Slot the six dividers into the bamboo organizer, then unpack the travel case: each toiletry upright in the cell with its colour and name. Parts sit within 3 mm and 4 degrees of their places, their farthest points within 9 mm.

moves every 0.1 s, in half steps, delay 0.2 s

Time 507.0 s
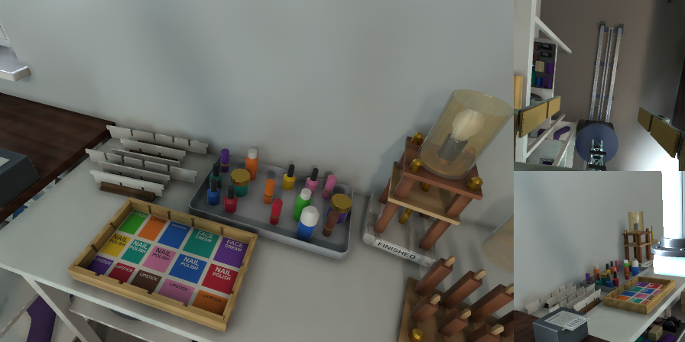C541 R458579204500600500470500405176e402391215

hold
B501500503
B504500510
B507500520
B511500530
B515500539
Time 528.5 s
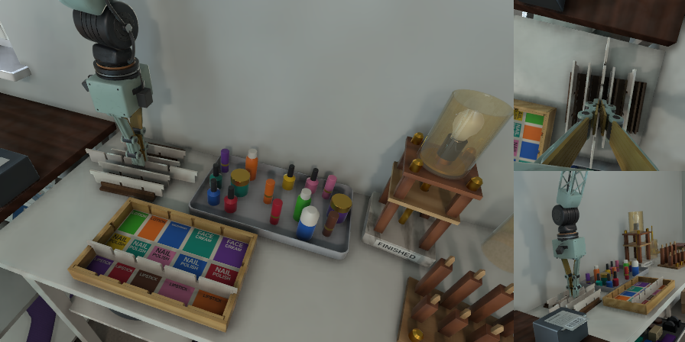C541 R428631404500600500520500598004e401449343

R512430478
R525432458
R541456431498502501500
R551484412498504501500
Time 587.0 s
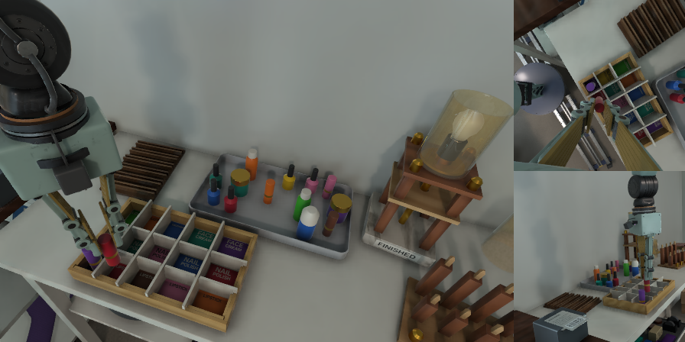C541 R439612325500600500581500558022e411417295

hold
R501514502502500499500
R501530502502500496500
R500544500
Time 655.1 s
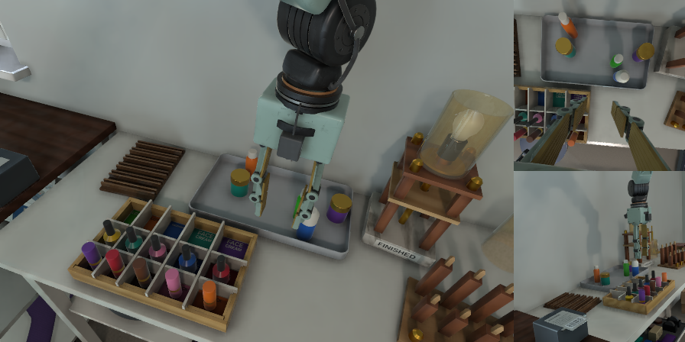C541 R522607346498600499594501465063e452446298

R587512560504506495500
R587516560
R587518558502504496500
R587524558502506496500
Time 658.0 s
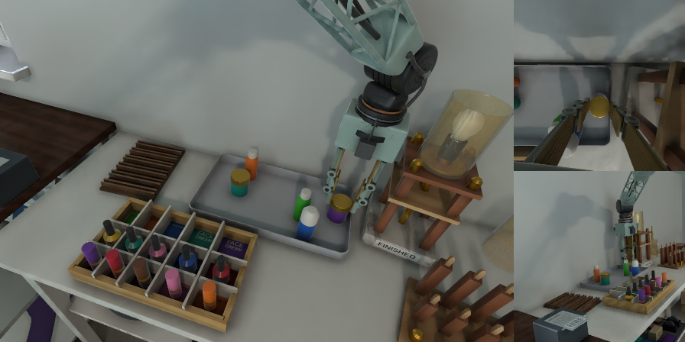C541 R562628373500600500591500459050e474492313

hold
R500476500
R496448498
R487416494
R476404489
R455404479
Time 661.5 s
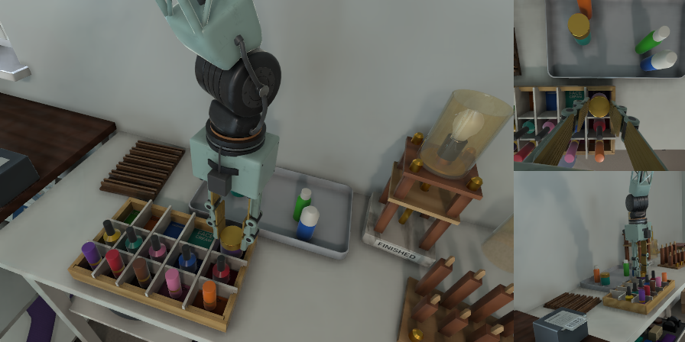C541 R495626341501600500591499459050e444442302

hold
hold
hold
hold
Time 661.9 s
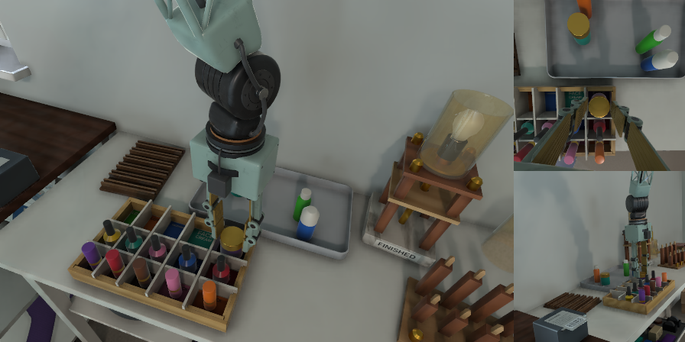C541 R495626341501600500591499459059e444442302

hold
R501478502
R501458509
R501452542500504500500
R503464579500506500504
R503474600498508501500
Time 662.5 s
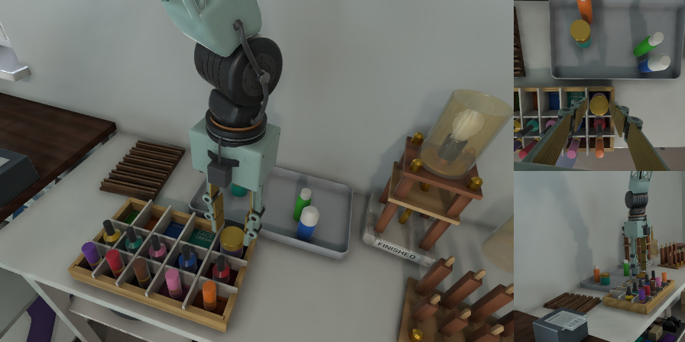C541 R495619345501600500591499458059e440439301

R504478605501508502500
R504482605503506501500
R504482602503508501500
R504486605503508501500
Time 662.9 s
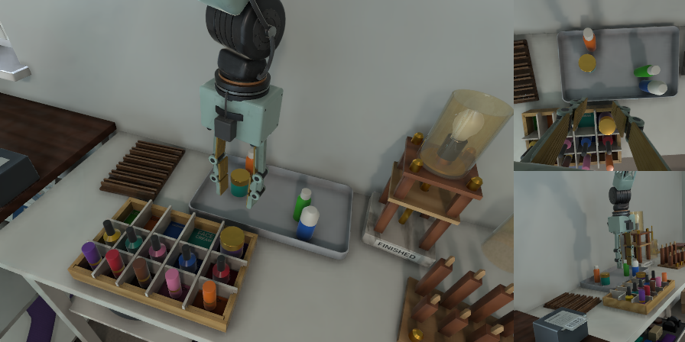C541 R496613367500600499588499453063e437443311

R506492601503506501500
R503502579503506498500
R502512554
R501512528504502500500
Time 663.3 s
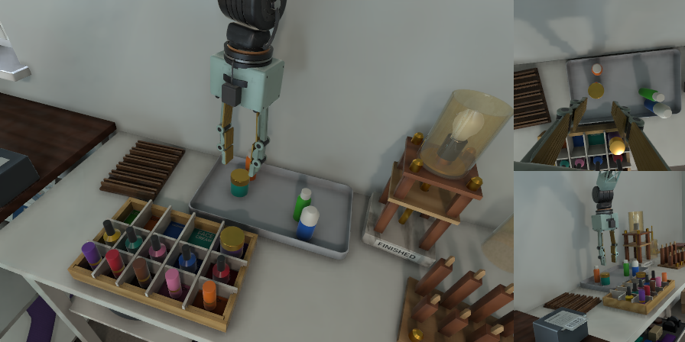C541 R497611388500600498585499448063e436451322

R501510509
hold
hold
hold
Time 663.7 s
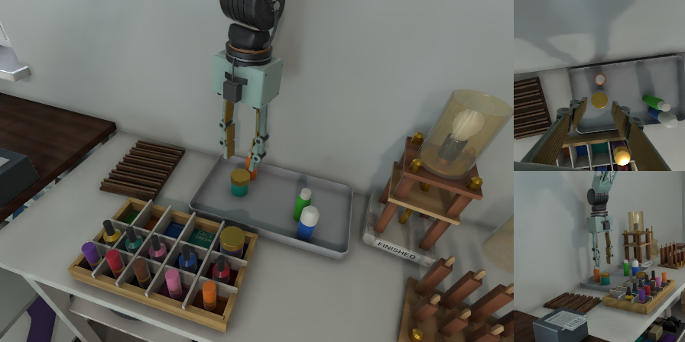C541 R497613391500600499585500447063e436453324

R500512500
R501528502
R501546502
R500552500
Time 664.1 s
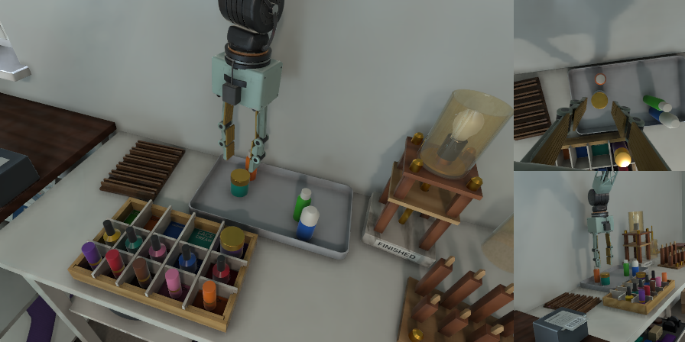C541 R497616391500600500585500447063e437455324

R500544500
R500534500
R500522500
R500514500
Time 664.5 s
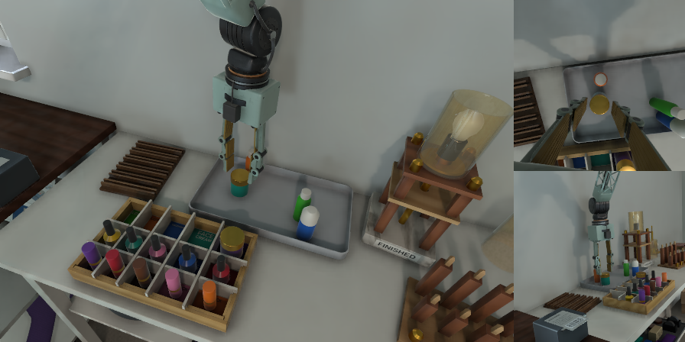C541 R497626391500600500585500447063e440460327

R500506500
hold
hold
R500500500502500499479
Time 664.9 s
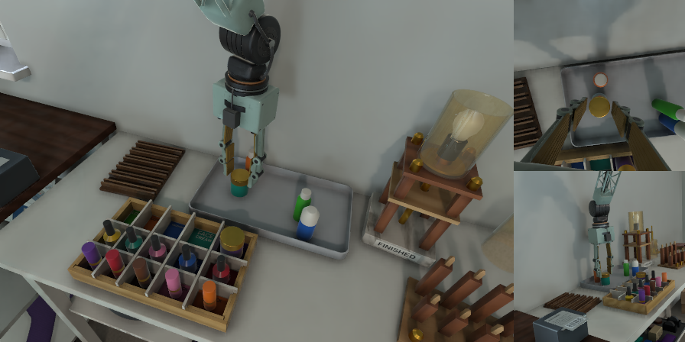C541 R497628391500600500585500447063e440461328

hold
hold
hold
hold
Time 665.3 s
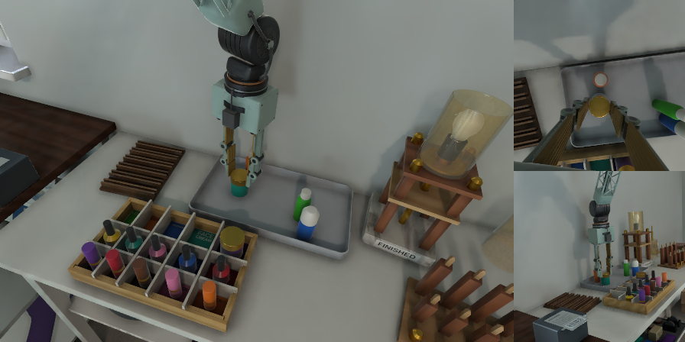C541 R497628391500600501585500447050e440461328

hold
hold
R500500500500500500490
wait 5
R497482492500502500500
R492464481500506500500
R481450455500514500500
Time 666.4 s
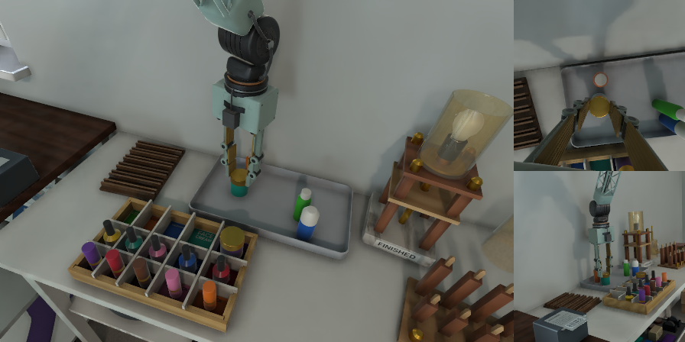C541 R497627391500600501584500446049e440460327

R469454430498522501500
R463460414498528501500
R461468411498530504500
R458476410496530505500
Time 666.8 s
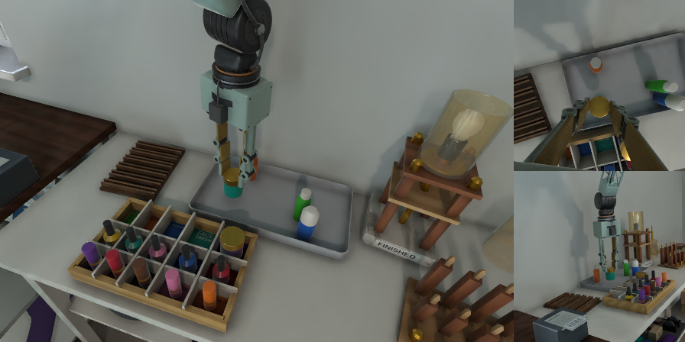C541 R491617377502600502575500434049e434446317

R460478409496530505500
R462480408495530503500
R462486412495530503500
R470496431495524503500
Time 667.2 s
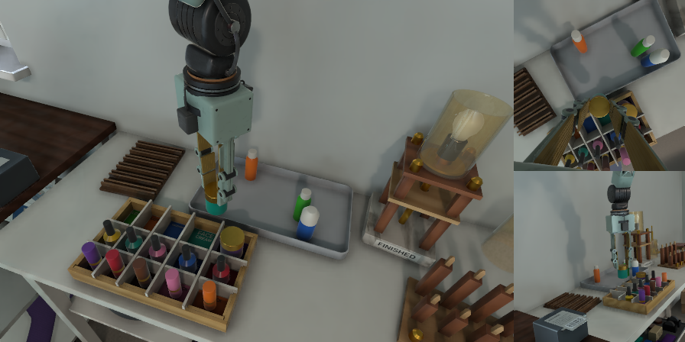C541 R482612357501600502558501419049e430433306

R480506454497516502500
R490512478
R497508495
hold
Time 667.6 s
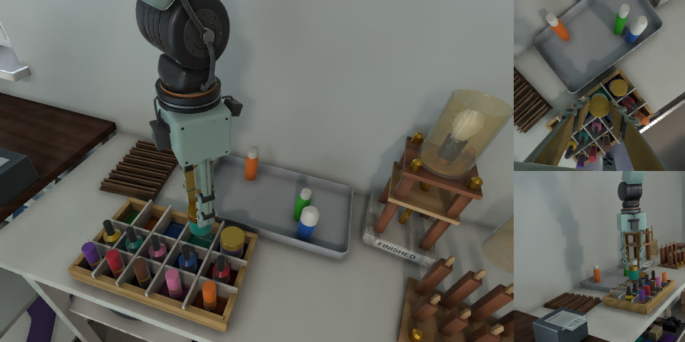C541 R477613346501600502547501412049e429430301

R500502500498500501500
hold
hold
R501512502
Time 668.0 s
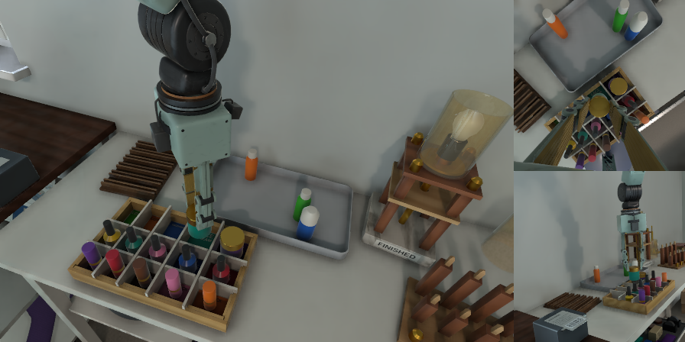C541 R478613346500600500547500412049e429430301

R501528502
R501544502
R500546500
R500538500
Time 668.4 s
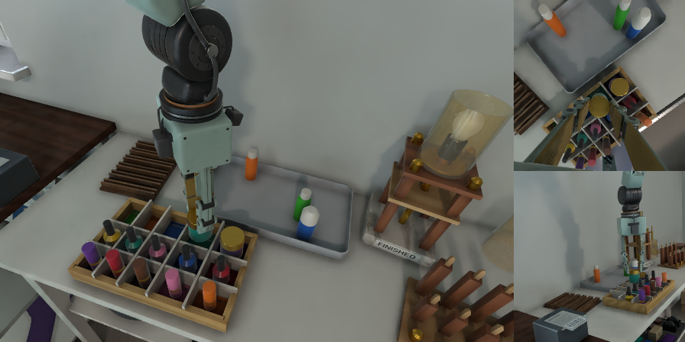C541 R478619347500600500547500412049e432434304

R500526500
R500514500
R500508500500500500510
R500504500500500500509
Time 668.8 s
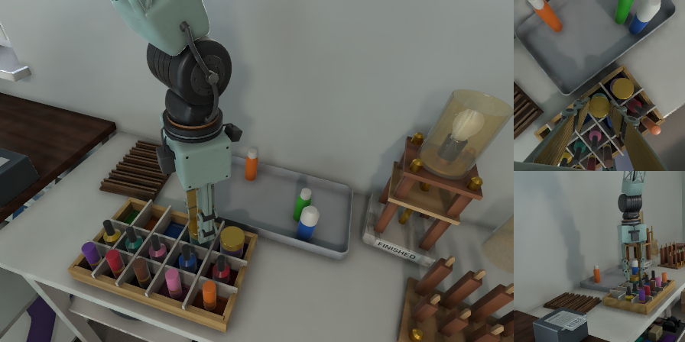C541 R478625347500600500547500412049e435438307

hold
hold
hold
hold
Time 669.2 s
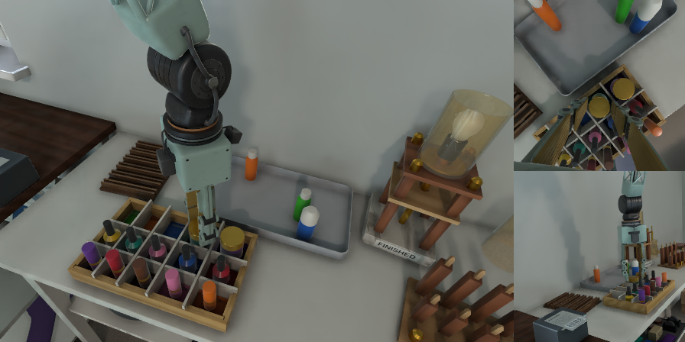C541 R478626347500600500547500412059e435438307

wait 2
R500478500
R508458502500498500500
R542452506500490500500
R579462515500480500492
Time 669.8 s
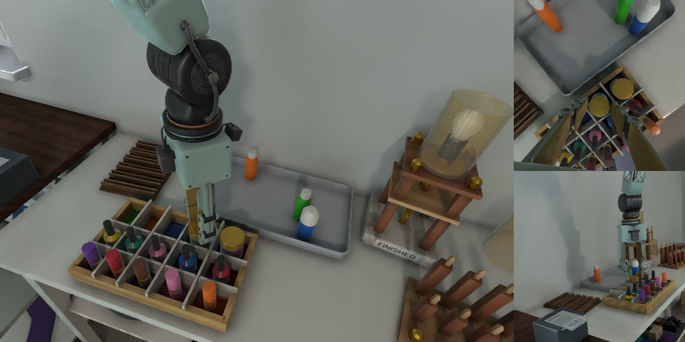C541 R478621347500600500548500412059e433436305

R599472517498476501500
R602478517500476500500
R606480520502474499500
R605480518501474497500
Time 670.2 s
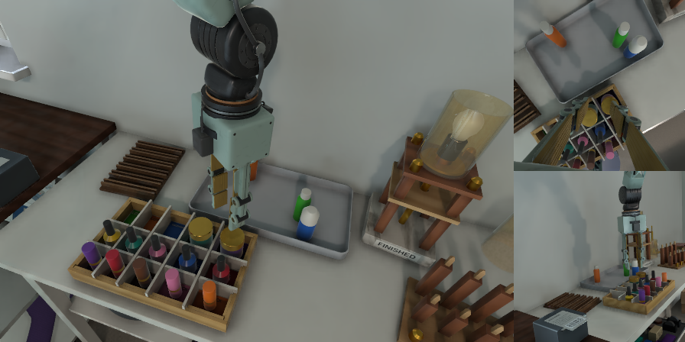C541 R497614350499600500562500421051e440439302

R605482518501476497500
R605484518501476497500
R605486518502474496500
R600490518501476494500
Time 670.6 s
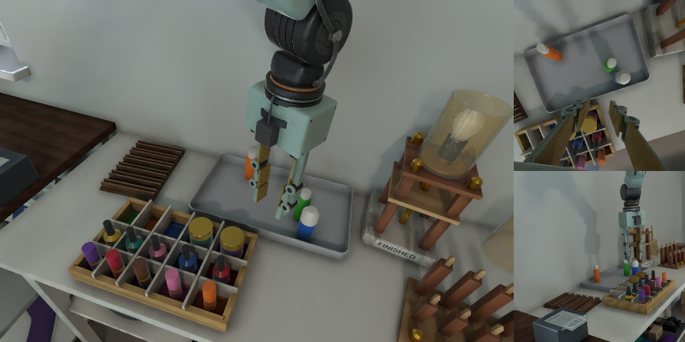C541 R520610354498600500576501434051e450447302

R581500514501480494500
R554510510502486496500
R528512503
R510508501
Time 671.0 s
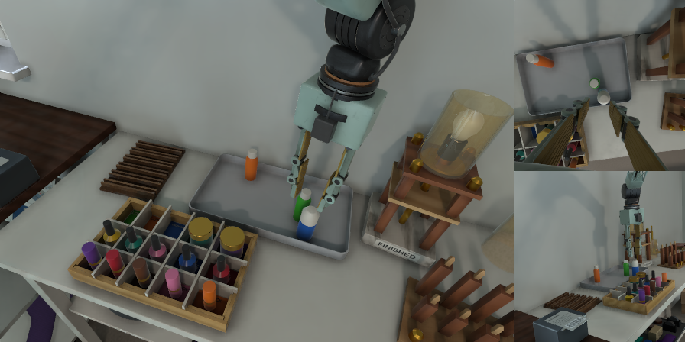C541 R537609357498600500585502447051e459457302

hold
hold
hold
R502524499499500498500
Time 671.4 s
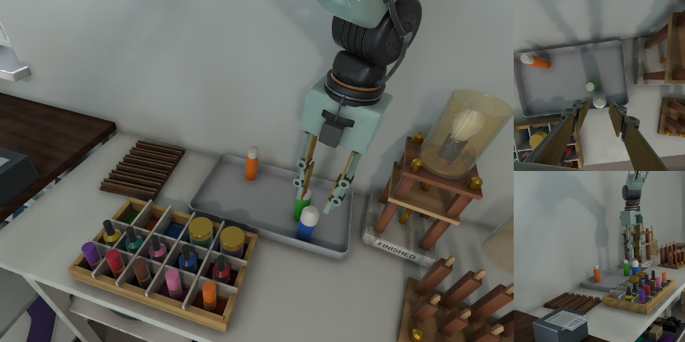C541 R538610357500600501585501447051e459458302

R503546501
R503556501
R500546500
R500532500
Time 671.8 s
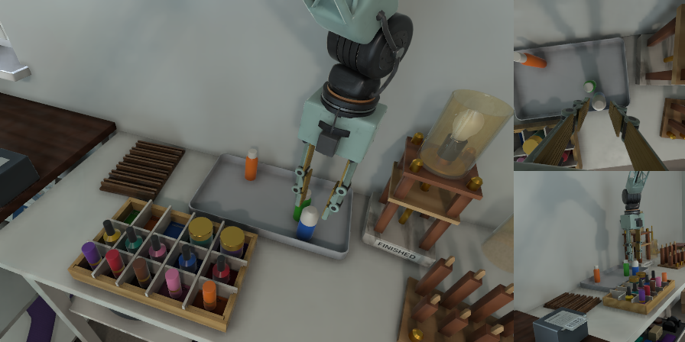C541 R539618357500600500585500447051e461462304

R500522500
R500506500
hold
hold
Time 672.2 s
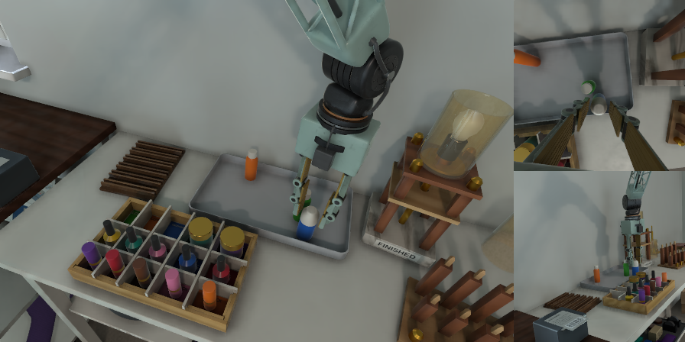C541 R539623357500600500585500447051e463465305

R500500500500500500479
hold
hold
hold
hold
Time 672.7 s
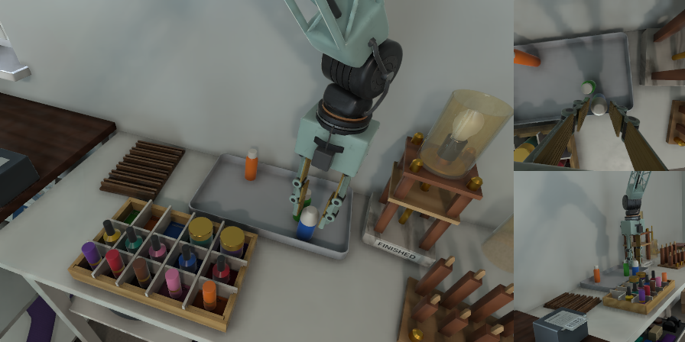C541 R539623357500600500585500447044e463465305

hold
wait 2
R497478499
R487456499
R462438496
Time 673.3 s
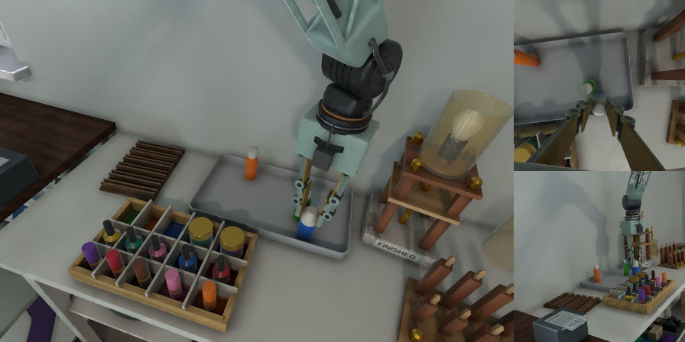C541 R539623357500600500585500447038e462463305

R436438494
R416444492
R407456493
R400470493
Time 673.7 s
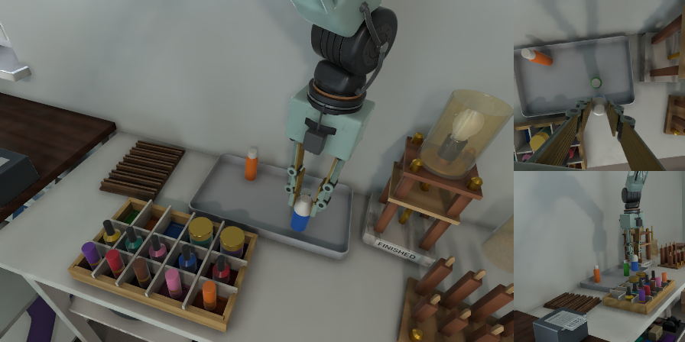C541 R529610356502600501585499447038e451449302

R399476491
R399480491
R399482491
R397486493
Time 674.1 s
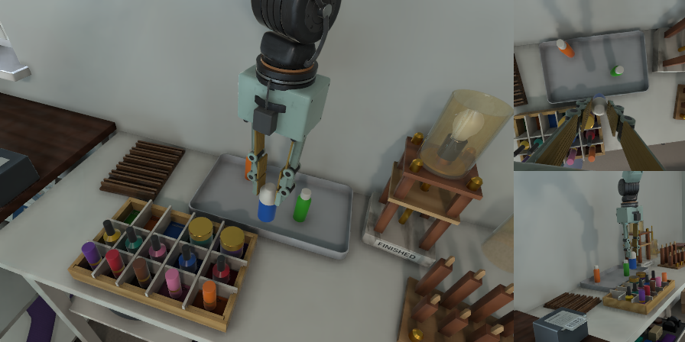C541 R507604355502600501585498447038e438436300

R396490491
R396494491
R396498491
R399510491
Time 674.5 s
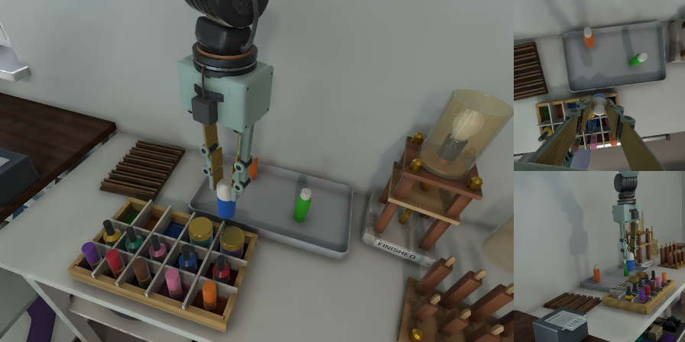C541 R485601353502600501585499447038e425426299

R407522493
R435534495
R465538497
R487528499
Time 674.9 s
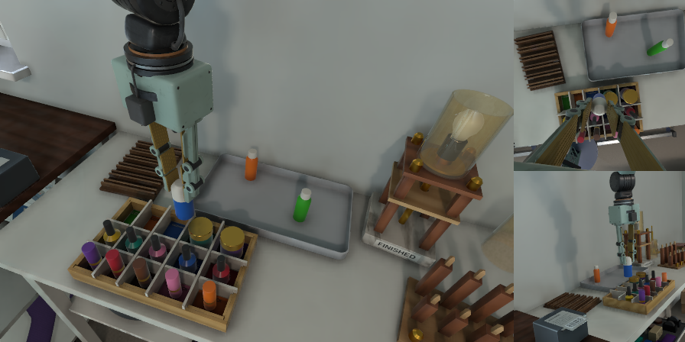C541 R464604351502600500585498447038e416423301

R497514499
R500504500
hold
hold
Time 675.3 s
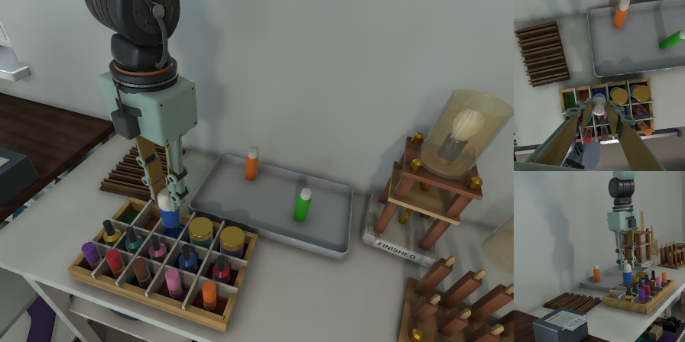C541 R461609351500600500585500447038e418425303

hold
R500512500
R501528502499500498500
R501542502
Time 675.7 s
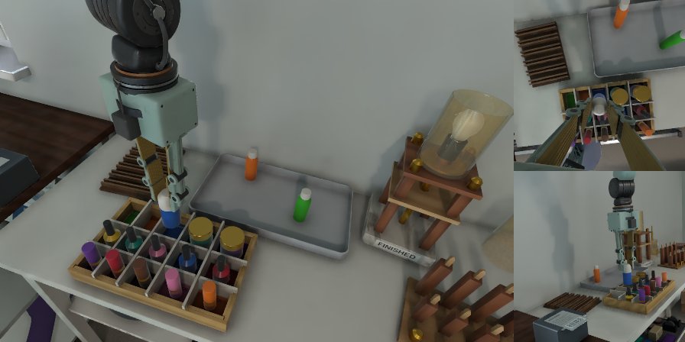C541 R461610351500600500585500447038e419426304

R500544500
R500538500
R500526500
R500514500
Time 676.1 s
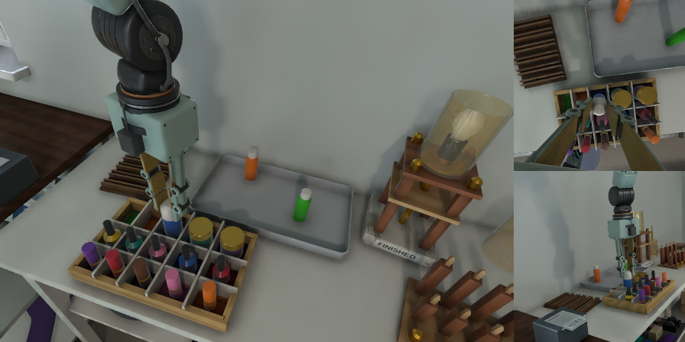C541 R461619351501600499585499447038e423431309

R500508500502500499510
R500502500502500499508
R500500500
hold
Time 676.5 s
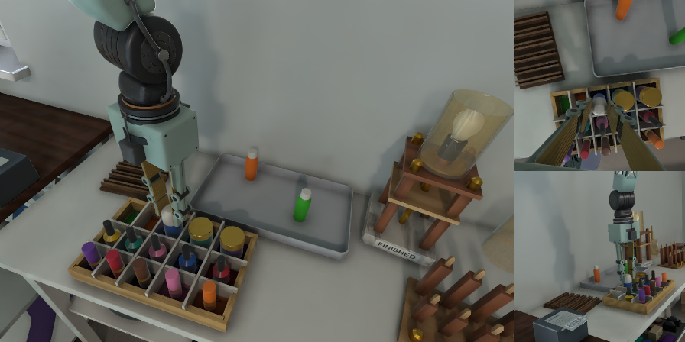C541 R461621351501600500585499447039e423432310

hold
hold
R500476500
R501448502
R505420508
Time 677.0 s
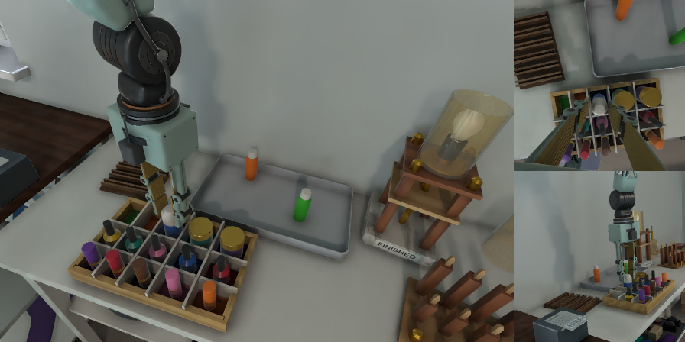C541 R461620351501600500585499447047e423431309

R516414521
R537440545502502499500
R557476573503506498488
R569502589504506500500
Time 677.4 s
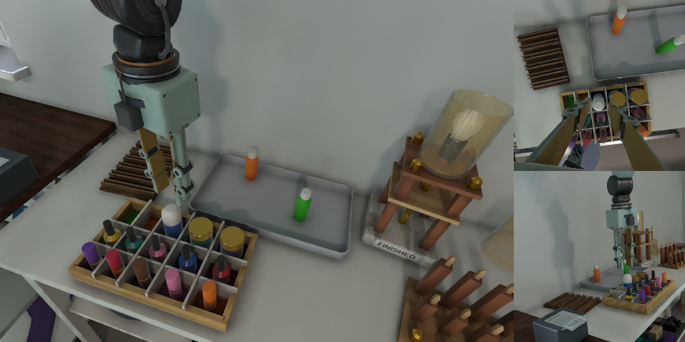C541 R464604354502600501585499447047e417424303

R570506590506506498500
R570508590508506495500
R569508591509506492500
R569506589509506492500
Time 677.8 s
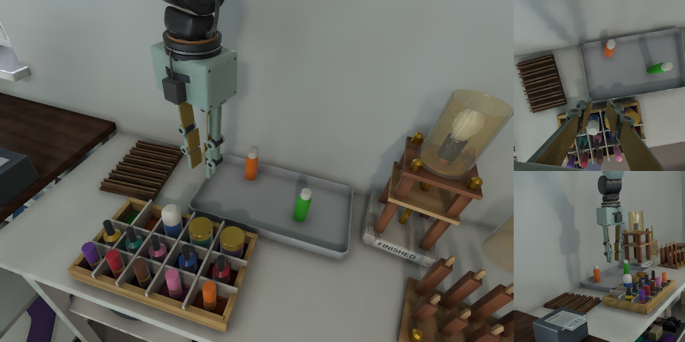C541 R480603375503600504582500443035e424433311

R569510589510506493500
R569512589510506493500
R568514587510506493500
R555520569507506493500
